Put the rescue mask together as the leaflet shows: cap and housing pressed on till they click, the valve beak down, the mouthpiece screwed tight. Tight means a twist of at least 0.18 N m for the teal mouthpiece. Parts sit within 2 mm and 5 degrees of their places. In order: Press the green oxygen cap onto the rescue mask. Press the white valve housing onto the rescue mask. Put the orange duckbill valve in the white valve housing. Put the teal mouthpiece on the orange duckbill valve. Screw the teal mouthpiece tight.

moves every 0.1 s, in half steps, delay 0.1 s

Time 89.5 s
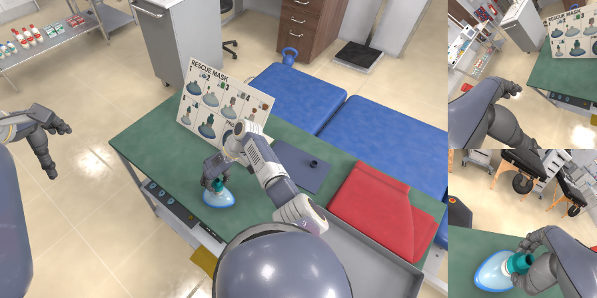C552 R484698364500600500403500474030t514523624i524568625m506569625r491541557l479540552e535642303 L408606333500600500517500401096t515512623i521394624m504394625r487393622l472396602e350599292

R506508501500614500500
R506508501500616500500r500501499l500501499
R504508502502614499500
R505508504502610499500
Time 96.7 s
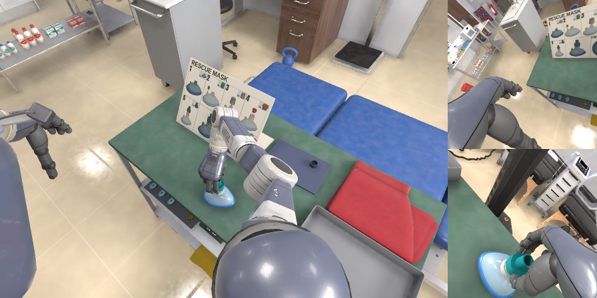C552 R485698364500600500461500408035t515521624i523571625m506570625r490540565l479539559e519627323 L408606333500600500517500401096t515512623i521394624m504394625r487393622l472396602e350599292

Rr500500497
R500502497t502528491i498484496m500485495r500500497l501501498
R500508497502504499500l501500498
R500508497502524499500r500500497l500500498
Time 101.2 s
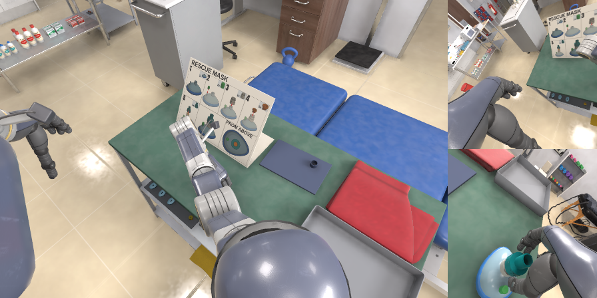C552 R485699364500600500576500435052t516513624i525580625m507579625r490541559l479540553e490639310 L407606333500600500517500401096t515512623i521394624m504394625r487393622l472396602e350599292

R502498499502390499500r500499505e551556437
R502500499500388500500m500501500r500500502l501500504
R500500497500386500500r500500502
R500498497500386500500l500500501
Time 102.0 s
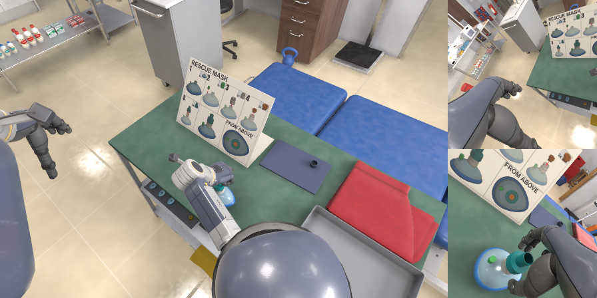C552 R485698364500600499558501581056t515511624i524582625m507582625r490540566l478539559e511659276 L408606333500600500517500401096t515512623i521394624m504394625r487393622l472396602e350599292

R503500500501406502500e511504457
R504500502501408502500e520502483
R504498502501406502500e533498508
R506498501501402502500e550492533
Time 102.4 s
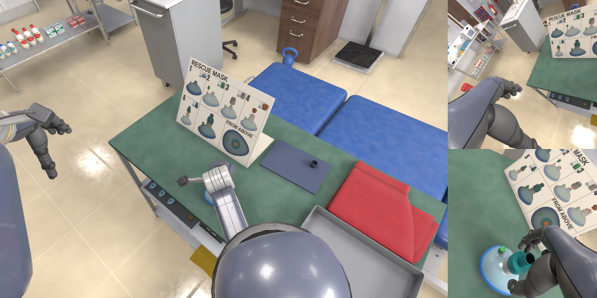C552 R484698364500600500489500599056t515511624i524582625m506582625r490540566l478539559e514661266 L407606333500600500517500401096t515512623i521394624m504394625r487393622l472396602e350599292

R506500498500398500500
R506502498498394501500
R504500499498390501500
R504498499498388501500
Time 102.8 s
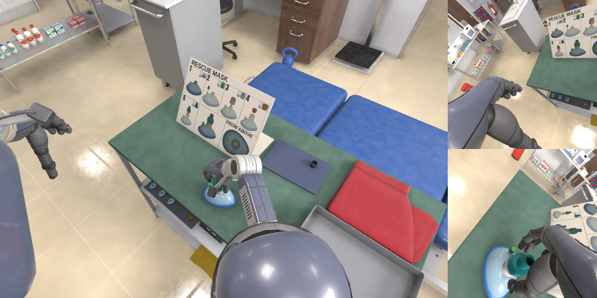C552 R485698364501600501423500563056t515511624i524582625m506582625r490540566l478539559e526658276 L408606333500600500517500401096t515512623i521394624m504394625r487393622l472396602e350599292

R504498499498386501500
R503496500498386501500
R501494502498388501500
R500494500498398501500
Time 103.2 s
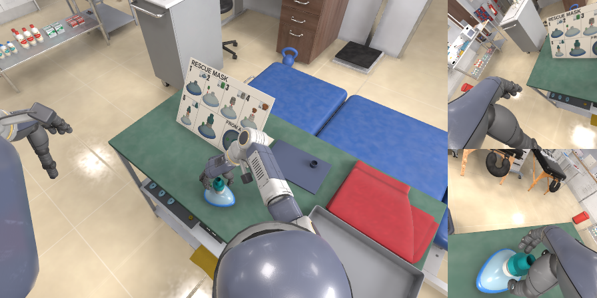C552 R485699364501600501401501483056t515511624i524582625m506582625r490540566l478539559e533646300 L408606333500600500517500401096t515512623i521394624m504394625r487393622l472396602e350599292

R500494500498412501500e457432585
R500494497500448500500
R502496499500484500500
R503498498500498500500
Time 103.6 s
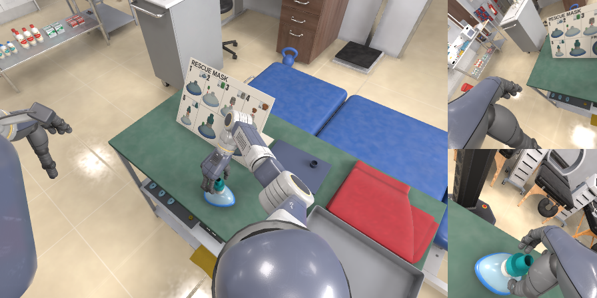C552 R485698365500600501430500429056t515511624i524582625m506582625r490540566l478539559e527633317 L407606333500600500517500401096t515512623i521394624m504394625r487393622l472396602e350599292

hold
hold
hold
Rt500505500i500495500m500495500
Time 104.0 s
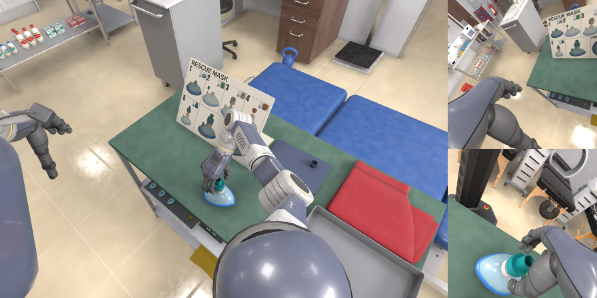C552 R485698365500600500431500428056t515511624i524582625m506582625r490540566l478539559e527633317 L408606333500600500517500401096t515512623i521394624m504394625r487393622l472396602e350599292

hold
Rt500505500i500495500m500495500
Rt500504500i500495500m501495500
Rt500504500m501495500
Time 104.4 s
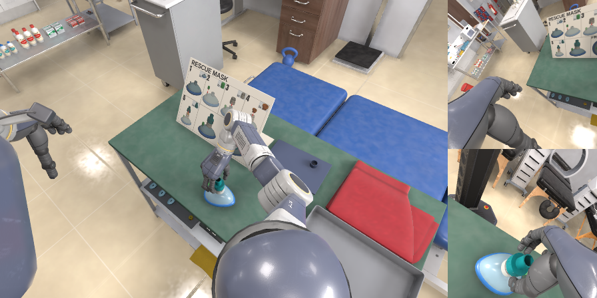C552 R485698365500600500431500428047t515516624i524577625m506577626r490540566l478539559e527633317 L408606333500600500517500401096t515512623i521394624m504394625r487393622l472396602e350599292

Rt500504500i500496500m500495500
Rt500504500i500496500m500494500
Rt500504500i500496500m500494500
Rt500501500i500496500m500499499
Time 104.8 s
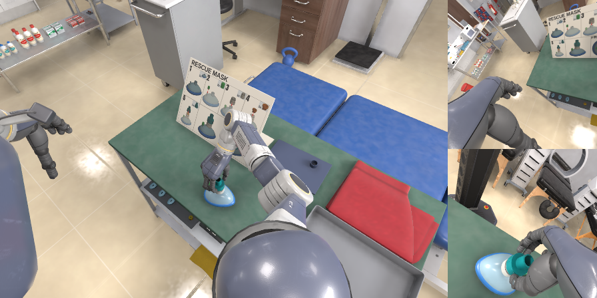C552 R485698365500600500431500428037t515520624i524572625m506572626r490540566l478539559e527633317 L408606333500600500517500401096t515512623i521394624m504394625r487393622l472396602e350599292

Rt500499500i500496500
Rt500502500i500501500m500497499
Rt501514497i499496499m500491498r500500499l501500499
Rt502527493i499490497m499486496r500500497l501500497
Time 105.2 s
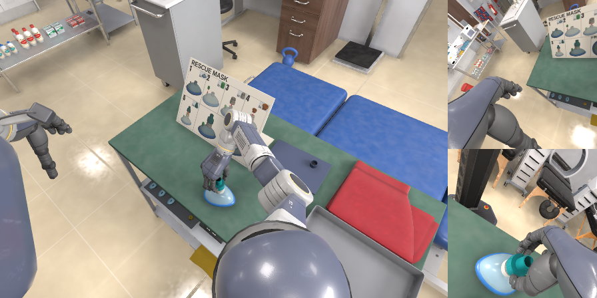C552 R485698365500600500431500428036t515519625i524570625m506570625r490540566l478539559e527633317 L408606333500600500517500401096t515512623i521394624m504394625r487393622l472396602e350599292

Rt503534489i498485496m499483494
R500502497r500500497
R500506497i498485496m500482493r500500497l501500497
R499508496500512500500
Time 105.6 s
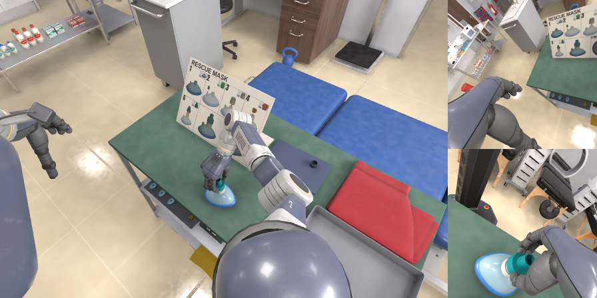C552 R485698365500600500431500428030t516523624i523568625m506568625r490540562l479539557e527633317 L408606333500600500517500401096t515512623i521394624m504394625r487393622l472396602e350599292

R498510497500534500500r500500497
R499510498500562500500m499484494r500500497l500500498
R498510497500590500500
R499510498500606500500
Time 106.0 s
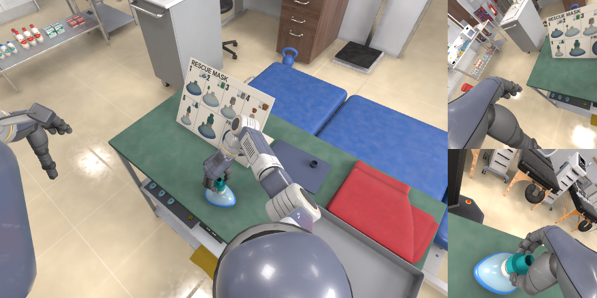C552 R486699365500600500411500455030t516522624i524567625m507567625r491540559l479539553e530638311 L408606333500600500516500401096t515512623i521394624m504394625r487393622l472396602e350599292

R499510498500610500500t501532489i498487496r499501498l500501499e511564391
R499510498500612500500
R499510498500612500500
R499510498500610500500r500501499l500501499
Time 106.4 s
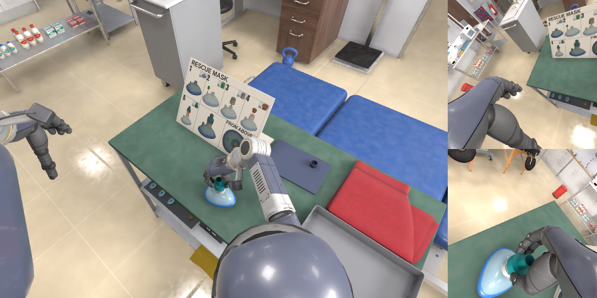C552 R485699365500600500407500536030t515523624i524567624m506568625r490541557l479540552e533651288 L408606333500600500517500401096t515512623i521394624m504394625r487393622l472396602e350599292

R499512498500608500500
R499512498500604500500
R499512498499598498500r500502499l500501499e444516452
R500514497497594500500e454510474
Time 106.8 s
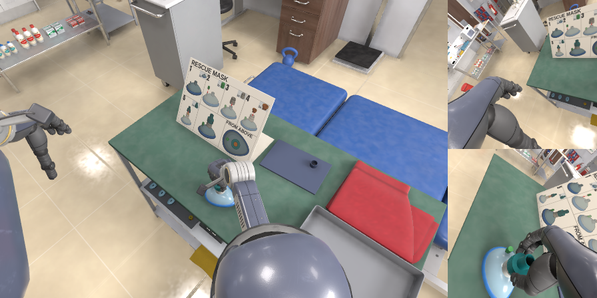C552 R485699365500600501460499592030t515522624i524567624m506568625r490541557l478541551e521659270 L407606333500600500517500401096t515512623i521394624m504394625r487393622l472396602e350599292

R501516494497592500500e468504493
R502518496499592498500e476500515
R501518494499596498500e481496538
R501518494497602500500e480490561
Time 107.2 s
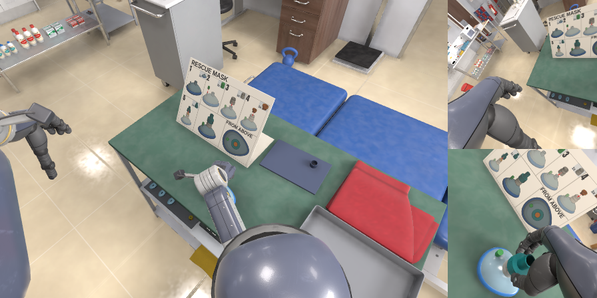C552 R485699366500600501528499596029t514523624i524566624m506568625r490543556l478542551e513660268 L407606333500600500517500401096t515512623i521394624m504394625r487393622l472396602e350599292

R501518494498608501500e472484581
R503518493497610500500
R503518493497610500500
R501518492496612501500
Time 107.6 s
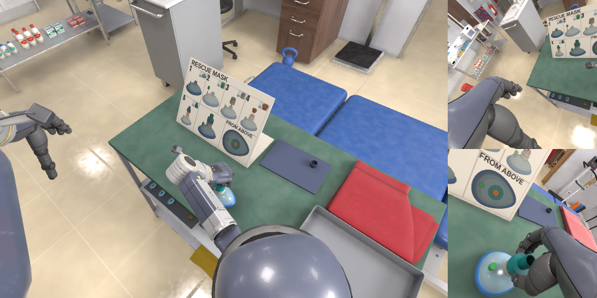C552 R486699366500600501588499547029t513523624i524566624m506568625r490543556l478542551e507657285 L407606333500600500517500401096t515512623i521394624m504394625r487393622l472396602e350599292

R501516492497612502500
R500516490497612502500
R499516488497612502500
R498516487497612502500t513530490i498489497m498481493
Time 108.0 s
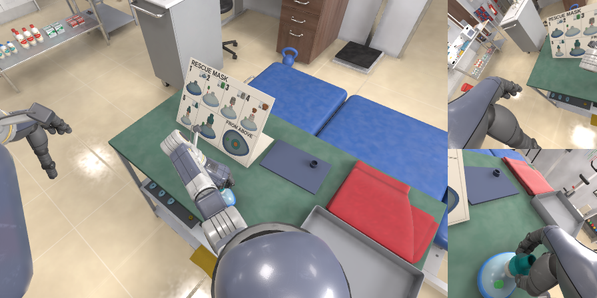C552 R486700366501600501594500466028t506524623i524565624m507570625r490543556l478542551e494647303 L407606333500600500517500401096t515512623i521394624m504394625r487393622l472396602e350599292

R496514488498588504500
R496514491498544504500t518530491
hold
Rt519531490m498480494
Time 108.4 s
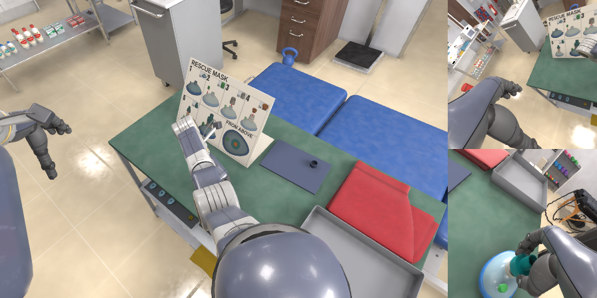C552 R486700365501600500567499426028t504524623i524564624m507570624r490543556l478542551e489635314 L407606333500600500517500401096t515512623i521394624m504394625r487393622l472396602e350599292

hold
R499512496501498502500t509516497i499495499m499490498
R499510496501488502500t499500500i500499500m500499500
R501508494501482502500t498499500i500501500m500501500
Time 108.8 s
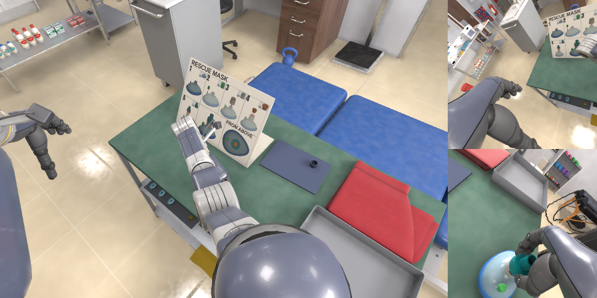C552 R485699365501600500569499428029t507524623i525565624m507570625r490543556l478542551e489635314 L407606333500600500517500401096t515512623i521394624m504394625r487393622l472396602e350599292

R502504496501482502500t498498500i500502500m500503500
R500498497501486502500t498498499i500504500m500504500
Rt502493500i500509501m500508500r500499502l500499501
R501496494t506485500i500518501m500515500r500497503l501498505
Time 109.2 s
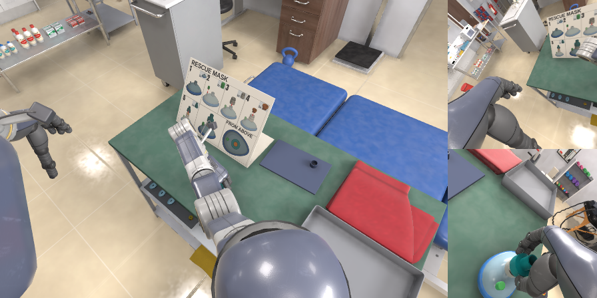C552 R485700365500600500577500437036t505520623i525568624m507574625r490543556l478542551e490639310 L407606333500600500517500401096t515512623i521394624m504394625r487393622l472396602e350599292

Rt507479501i499524501m499522500r500498506l500499504
R502488496500496500500t506479501i499521501m499521500r500499504l501498504
R502472499500490500500t504486501i499513500m499513500l500499504
R500460500500478500500t503494500i500508500m500505500r500500502l501499504e475508479
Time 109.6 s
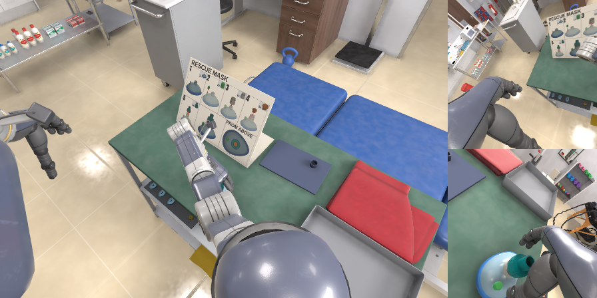C552 R485698365500600500579500438083t512497624i524594626m506597625r490541561l478539555e490640309 L407606333500600500517500401096t515512623i521394624m504394625r487393622l472396602e350599292

R500458497500462500500r500500502l500501503e457514460
R501460494499452498500r500500502l501500502e468520454
R504458495499442498500r500500502l500500501e489528454
R505458494500432500500r500500502
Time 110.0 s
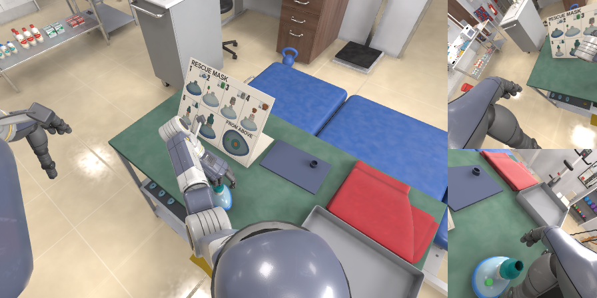C552 R485689365500600500594500465090t515495624i524600626m507599625r490541563l479539559e484644302 L407606333500600500517500401096t515512623i521394624m504394625r487393622l472396602e350598292

R505460487500426500500r500500502
R507462478500424500500
R507466473500426500500
R508468470502428499500
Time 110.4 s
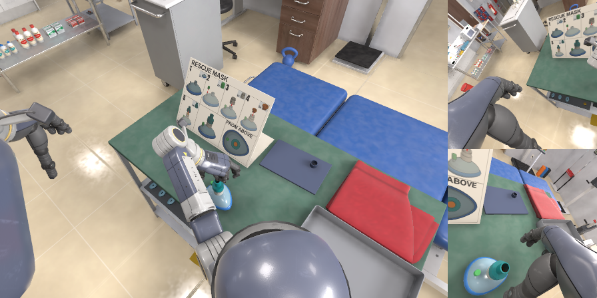C552 R486680362499600500598501520090t515494624i524600626m507599625r490541566l478539559e490652290 L407606333500600500517500401096t515512623i521394624m504394625r487393622l472396602e350599292

R508468470502436499500
R506470471499448498500
R507476475499460498500
R505482479500472500500
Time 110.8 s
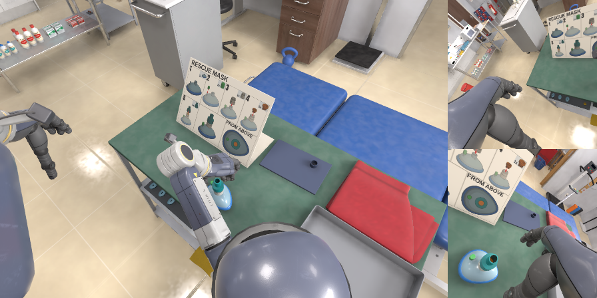C552 R487673355500600500580500561090t515494624i524599626m507599625r490541566l478539559e499658279 L408606333500600500517500401096t515512623i521394624m504394625r487393622l472396602e350599292

R505488487500486500500
hold
hold
R502500499500500500500
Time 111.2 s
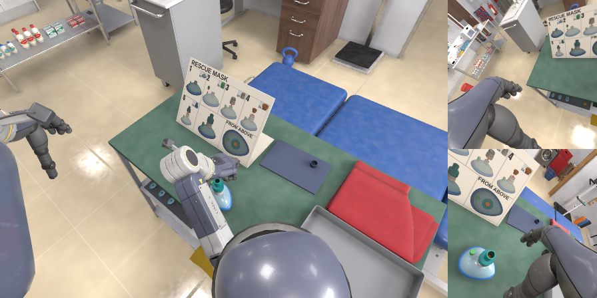C552 R488671353500600500573500568090t515494624i524599626m507599625r490541566l478539559e501659275 L408606333500600500517500401096t515512623i521394624m504394625r487393622l472396602e350599292

hold
R500500497
hold
hold
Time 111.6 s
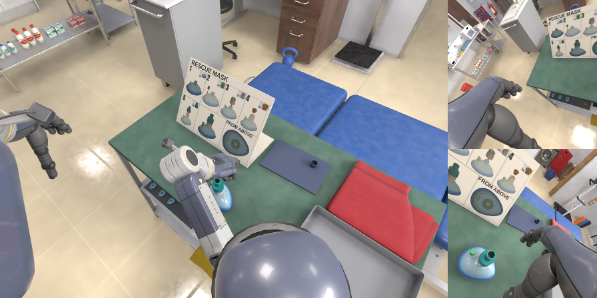C552 R488671353501600500573500568090t515494624i524599626m507599625r490541566l478539559e501659275 L407606333500600500517500401096t515512623i521394624m504394625r487393622l472396602e350599292

hold
hold
hold
hold
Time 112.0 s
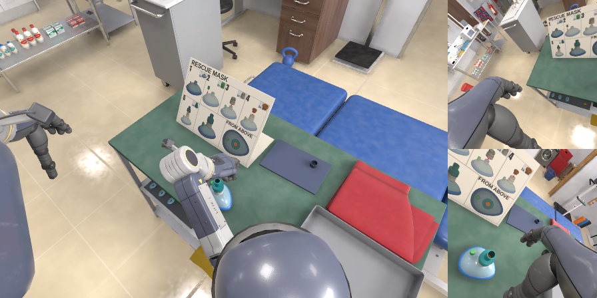C552 R488671353501600500573500568090t515494624i524599626m507599625r490541566l478539559e501659275 L407606333500600500517500401096t515512623i521394624m504394625r487393622l472396602e350599292

done
